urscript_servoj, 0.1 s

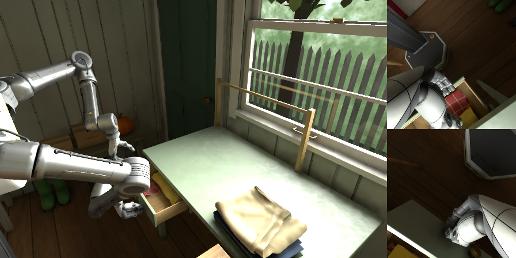R joints 63 19 -128 102 12 -71 -41, 494 -41 721, 94 3 -35, -35 -1 -94, 0, tips 18 47 133, 25 58 136, 6 55 135, -11 56 131. L joints 92 50 -126 129 52 -48 -70, 532 174 901, 71 -3 -71, 71 -3 71, 59, tips 12 -13 134, 25 -88 135, 7 -89 136, -11 -89 131. Torso joints 797. Base. Camera 264 -901 1598, 48 75 -46, 83 -55 -2
servoj([1.0993, 0.3260, -2.2389, 1.7778, 0.2033, -1.2360, -0.7135]) # right
rq_move(255) # right
set_thumb([0.018, 0.047, 0.133]) # right
set_index([0.025, 0.058, 0.136]) # right
set_middle([0.006, 0.055, 0.135]) # right
set_ring([-0.011, 0.056, 0.131]) # right
servoj([1.6122, 0.8684, -2.2029, 2.2572, 0.9071, -0.8335, -1.2266]) # left
rq_move(110) # left
set_thumb([0.012, -0.013, 0.134]) # left
set_index([0.025, -0.088, 0.135]) # left
set_middle([0.007, -0.089, 0.136]) # left
set_ring([-0.011, -0.089, 0.131]) # left
set_torso([0.797])
set_base([0.000, 0.000, 0.0000])

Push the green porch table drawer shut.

servoj([1.0615, 0.3412, -2.2013, 1.7376, 0.1582, -1.2418, -0.7521]) # right
set_thumb([0.018, 0.049, 0.132]) # right
set_index([0.025, 0.055, 0.135]) # right
set_ring([-0.011, 0.055, 0.131]) # right
set_ring([-0.011, -0.089, 0.132]) # left
